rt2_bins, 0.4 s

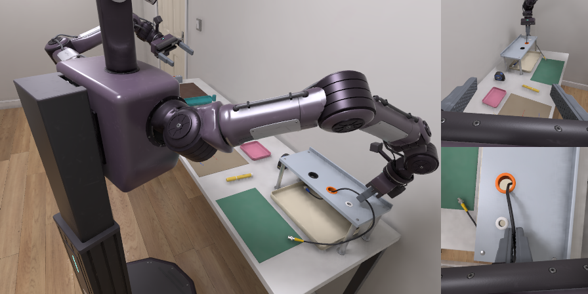R 493 -545 186, 6 35 -93, 98 -18 0, 4. L 471 262 427, 16 -93 -33, -97 -9 -22, 110. Base. Camera -269 -582 719, 66 53 -54, 66 -75 8

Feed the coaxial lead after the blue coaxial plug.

0 129 152 128 92 136 122 255 128 128 128 128 128 128 0 128 128 128
